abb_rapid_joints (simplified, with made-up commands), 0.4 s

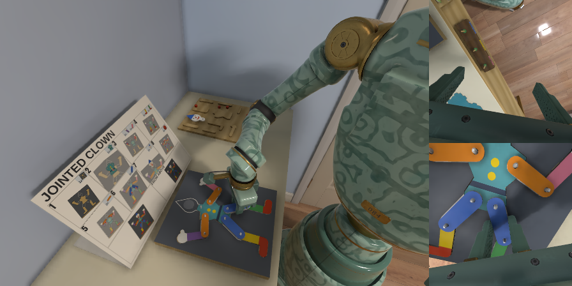R joints 17 34 -30 120 88 -137 -69, 359 -232 36, 1 0 -100, -30 -95 0, 25. L joints 106 32 -111 115 -114 86 -124, 412 119 178, 0 0 -100, 0 100 0, 110. Torso joints 337. Base. Camera 596 7 603, -39 -61 -69, -85 53 1
T_ROB_R: MoveAbsJ [17.2,34.2,-29.6,119.9,88.2,-137.3,-68.8], v10, fine, tool0;
T_ROB_R: g_MoveTo 25.2;
T_ROB_L: MoveAbsJ [106.4,32.4,-110.7,114.9,-114.2,86.2,-124.2], v10, fine, tool0;
T_ROB_L: g_MoveTo 110.0;
Set_torso [337.0];
Set_base [0.0,0.0,0.0];

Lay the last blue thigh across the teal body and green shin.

T_ROB_R: MoveAbsJ [17.3,34.3,-29.8,120.0,88.5,-137.4,-68.4], v10, fine, tool0;
T_ROB_R: g_MoveTo 32.2;
Set_base [0.0,0.1,0.0];
